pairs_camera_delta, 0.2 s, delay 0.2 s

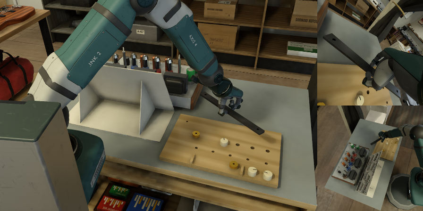R 249 27 1088, 4 81 58, 84 -34 42, 10, tips 17 29 106, 18 64 108, 7 45 63. Base. Camera 767, -3 -81 -59

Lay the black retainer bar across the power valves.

position x=-56 y=-89 z=+12 rotation rx=-0.5 ry=-6.4 rz=-4.3 grip=-10 thumb thumb_x=+0 thumb_y=+5 thumb_z=-3 index index_x=+1 index_y=-8 index_z=-4 middle middle_x=+0 middle_y=+0 middle_z=+0 | base forward=+0 left=+0 turn_left=+0.0
